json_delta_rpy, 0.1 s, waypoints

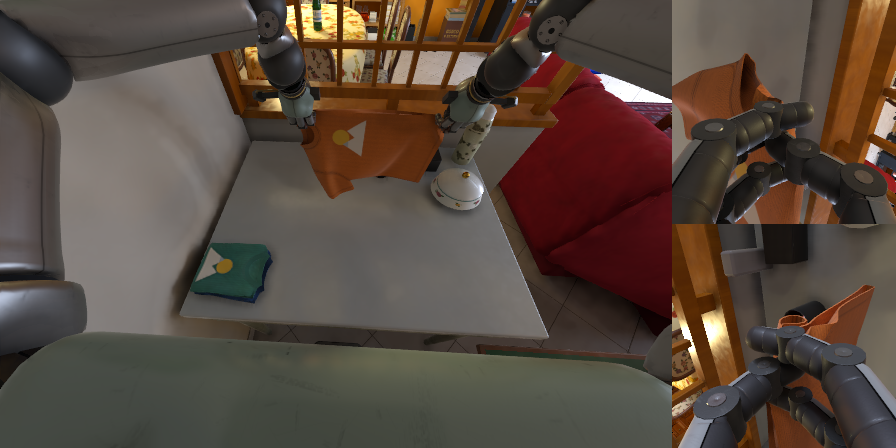R 716 -266 376, 61 1 -79, -79 0 -61, 0, tips 0 6 141, 23 -14 139, 0 18 152, -23 -9 142. L 714 121 378, 62 0 -79, 79 1 62, 0, tips 0 -3 139, 23 9 139, 0 -16 149, -23 4 142. Base. Head 3 56. Camera 128 3 723, 56 3 -83, 5 -100 0

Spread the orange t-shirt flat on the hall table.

{"right": {"position": {"x": -11.2, "y": -0.1, "z": -11.8}, "rotation": {"roll": 0.0, "pitch": 1.1, "yaw": -0.2}, "thumb": {"thumb_x": 0.0, "thumb_y": 18.9, "thumb_z": -14.6}, "index": {"index_x": 0.0, "index_y": 1.2, "index_z": 0.0}, "middle": {"middle_x": 0.0, "middle_y": -34.6, "middle_z": -15.7}, "ring": {"ring_x": 0.0, "ring_y": -5.4, "ring_z": -3.3}}, "left": {"position": {"x": -11.1, "y": 0.7, "z": -11.4}, "thumb": {"thumb_x": 0.0, "thumb_y": -15.0, "thumb_z": -10.4}, "index": {"index_x": 0.0, "index_y": 0.1, "index_z": 0.0}, "middle": {"middle_x": 0.0, "middle_y": 26.2, "middle_z": -11.2}, "ring": {"ring_x": 0.0, "ring_y": 4.5, "ring_z": -2.8}}, "base": {"forward": -0.6, "left": 0.6, "turn_left": 0.0}, "head": {"pan": -0.2, "tilt": 0.0}}
